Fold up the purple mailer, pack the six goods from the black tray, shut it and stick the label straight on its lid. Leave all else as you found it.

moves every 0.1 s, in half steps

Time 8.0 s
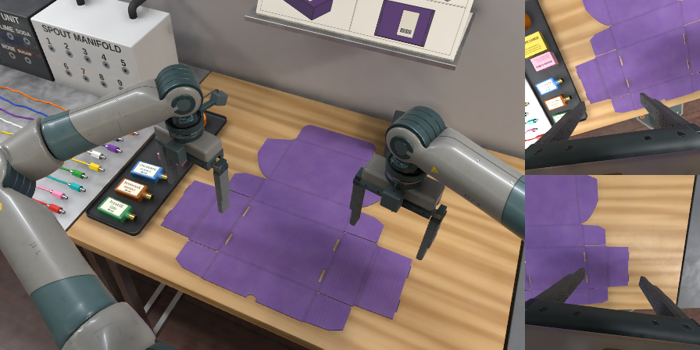C547 R551695391500600500581500441128e606640326 L458695420500600500581500441128e382647388

R501498496 L501498498
B498504502
B494513506
L497498497 B488525512
B482537518
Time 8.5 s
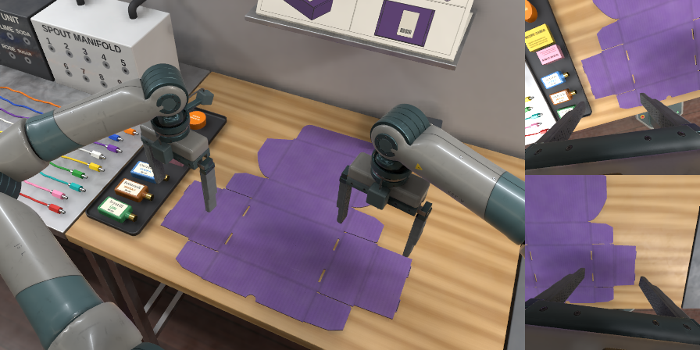C547 R542695394499600500582500443128e599640329 L448694420499600500582501443128e375647387

B476547522
B472555525
B471558528
R501498498 B471558529
B472555527
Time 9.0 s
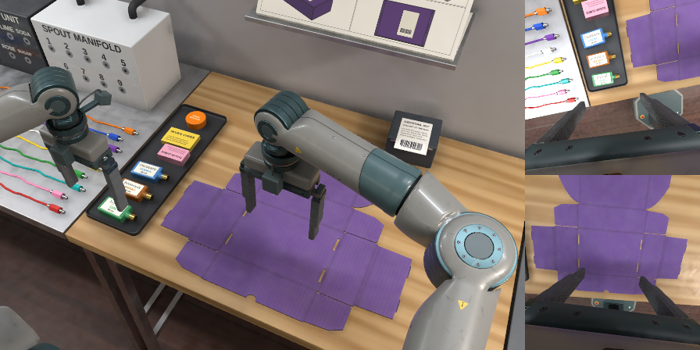C547 R497695402500600500587500451128e562640343 L401695420500600500587500451128e333647380

B475550524
B480541520
B485530515
B491518508
hold
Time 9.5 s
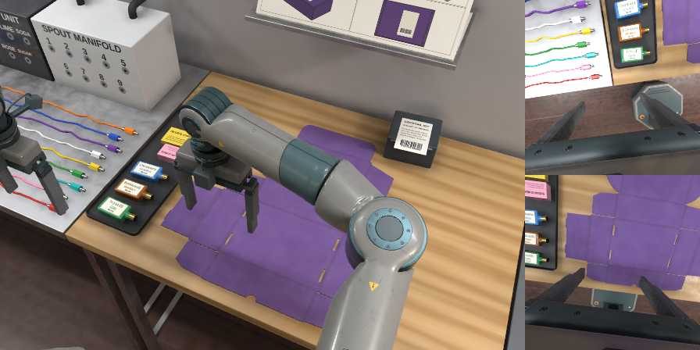C547 R471695405501600500590499456128e537640350 L374695418500600500590500456128e306646373

hold
hold
hold
hold
hold
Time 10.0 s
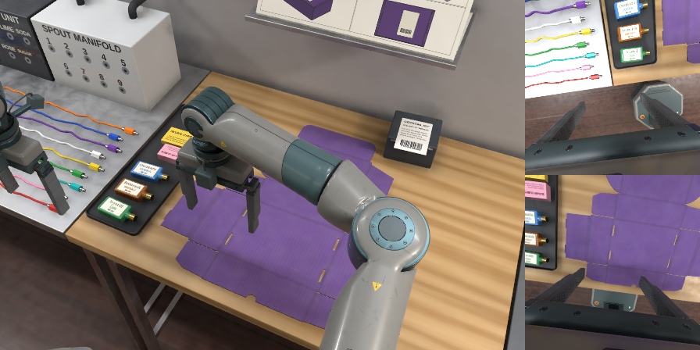C547 R472695405500600500590500456128e536640351 L375695418500600500590500456128e305647373

hold
hold
hold
hold
hold
R516516459500502500476 L546506499503500499497e523490524
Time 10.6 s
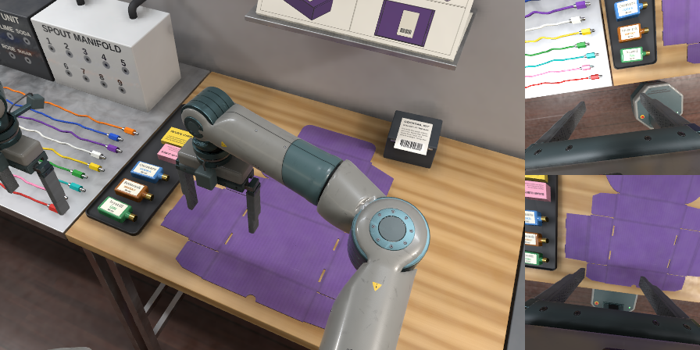C547 R472695405500600500590500456128e536640350 L375695418500600500590500456128e305647373

R535534424500504500460 L592514501505500498493e547468543
R551552393500506500460 L634520500508500497500e571448559
R558556383500508500460 L647522499509500495490e584438560
R556558378499508502460 L649522500509500495500
R551558378499508502460 L644524500509500493497
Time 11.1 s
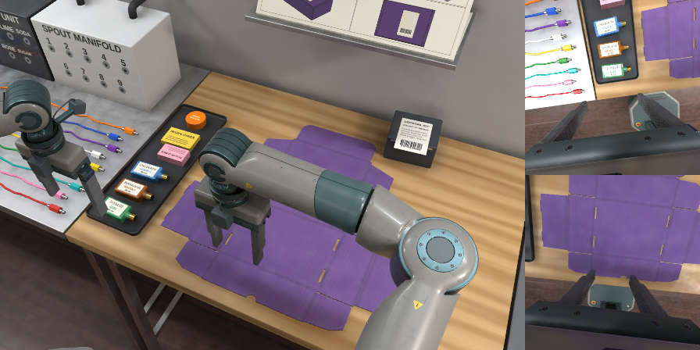C547 R480704387500600501588500453080e552643343 L397699419501600504590501456118e318637383

R551558378499506502460 L646524502509500493500
R551562383498506499473 L647524503509500493497
R545580410498506499500 L650524502511500494500e622456556
R534596442 L648524501511500494496e628460551
R519580473 L648524501511500494500e632464547
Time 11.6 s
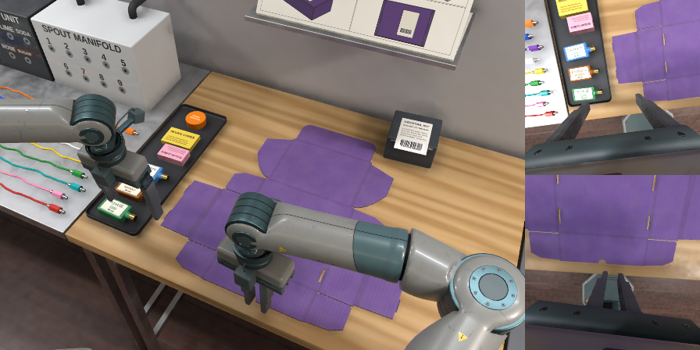C547 R490718368500600501586500449024e567651333 L426704420504599510590501456108e341628395

L647524503509500493497e634474543
L647524503509500493500e637482540
L647522503509500493497e639488534
L648522501509500493500e641494529
L648522501509500493497e642498523
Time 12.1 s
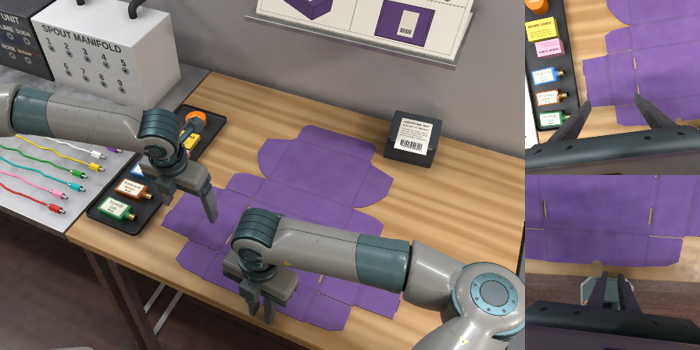C547 R491724366500600500586500449024e569655333 L456709421507598516590501456102e368623403

L647522503511500494500e642504516
L646526502511500494497e642510512
L640536507e636522510
L626548510509500495500e624532507
L589560514e593542509
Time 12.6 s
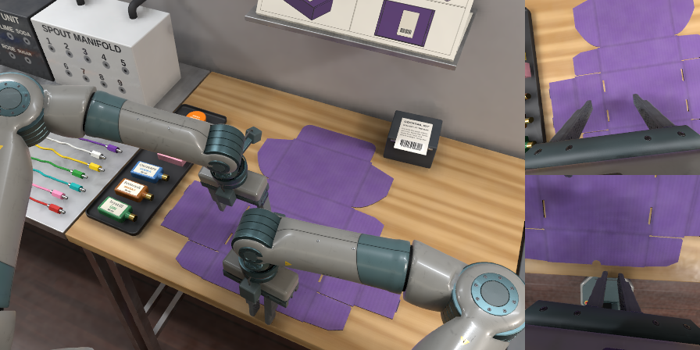C547 R491724366500600500586500449024e569655333 L482715422509597521590501456096e396625405

L552568515e558544512
L519562512
L504552506
L499532502
hold
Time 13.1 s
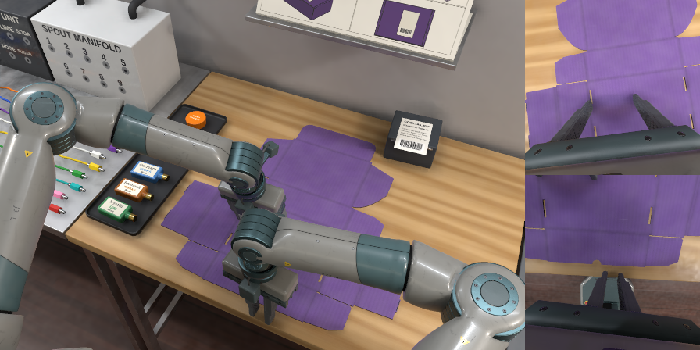C547 R491724366500600500586500449024e569655333 L491726424511597524590500457095e404631407

hold
hold
hold
hold
R503512508 L497526501
R505522515 L497530501
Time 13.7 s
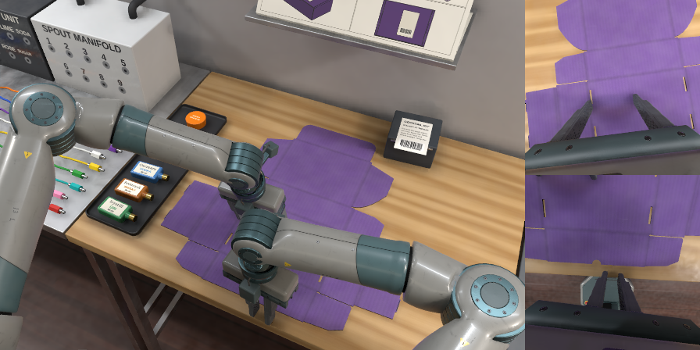C547 R491724366500600500586500449024e569655333 L491726424511596524590500457095e404631407

R510524523
R512514529
R512504524
R507502514501502503500
R506500513507502509500
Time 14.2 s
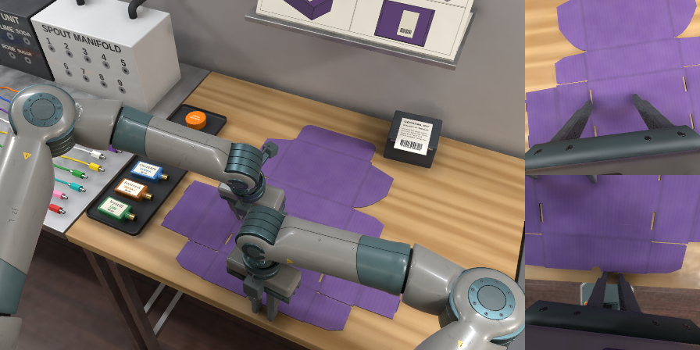C547 R492727369499600499586500449024e569658333 L491726424512596524590500457095e404632407

R506496513512502518500
R506494513518502525500e548520450
R506494513520500525500
R507494514516486519500 L498530499
R509494515513472512500
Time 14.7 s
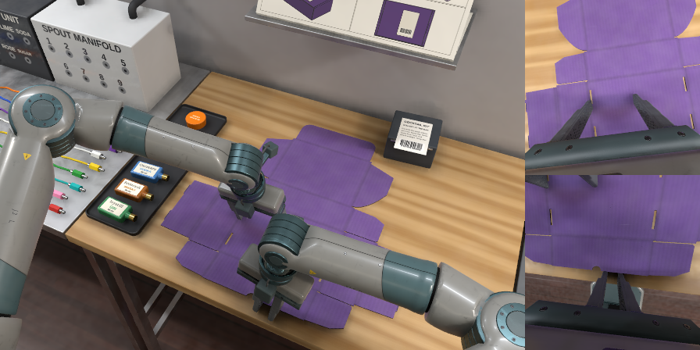C547 R492726369486599506585515450024e577662325 L491726424512596524590500457095e404632407

R507484514518470499500
R505470515528474490500
R505454519538480485500
R508442527543482485500
R517436543545482486500
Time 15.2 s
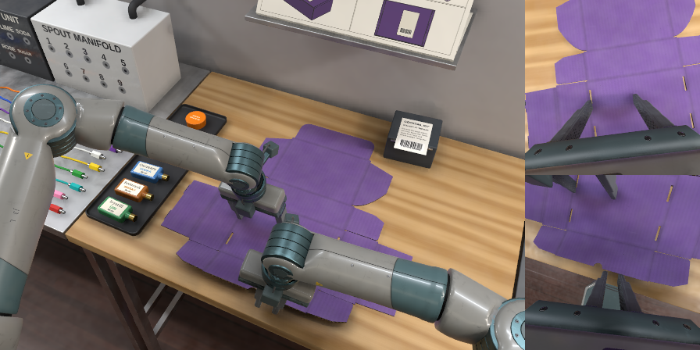C547 R494722371487598517593519468025e579659323 L491726424511596524590500457095e404632407

R527436561546480486500
R536448577544478487500e522484468
R543466586540476490500e528502462
R546490585535476493500
R543508580528478494500
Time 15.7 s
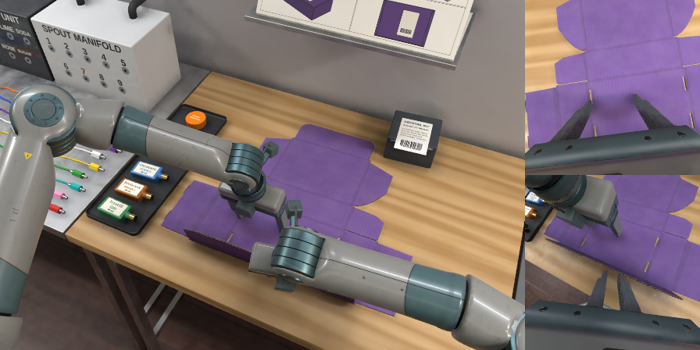C547 R499712383490590543598518487024e583656317 L491726424511596525590500457095e404631407

R539524570519482497500
R534532561510488497500
R524526542504492500500
R512514518
R498486478
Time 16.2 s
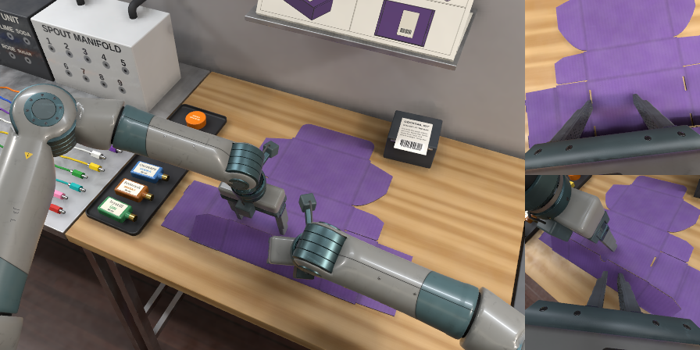C547 R506716395486585551599517499023e586663314 L491726424511596524590500457095e404631407

R487464441498502499500
R485462410491508501500
R493476394481516503489
R525496394472520517500
R558512398467522530481e553514394
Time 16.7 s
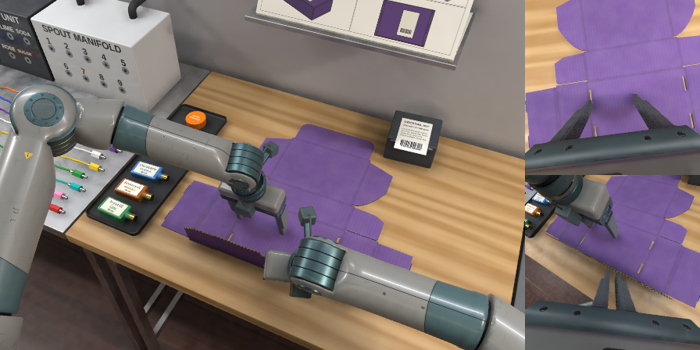C547 R505711379487588545598519492013e588658309 L491726424511596524590500457095e404631407

R588522404463522543500
R598524412466520547500
R574516439476516538500
R541508467
hold
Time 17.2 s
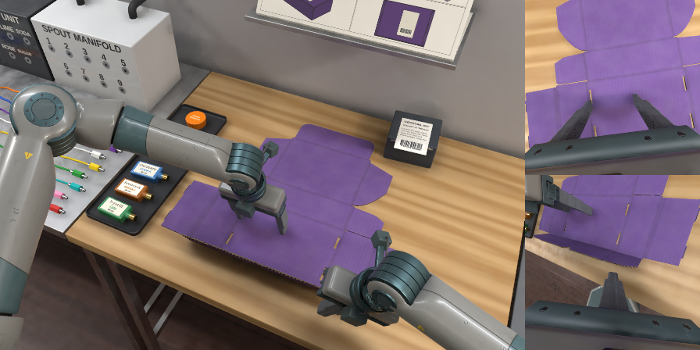C547 R520715364468590531588540474000e599666283 L491726424511596524590500457095e403631407

R500500500497500501500
hold
hold
hold
R498500499
R503506503499500504500
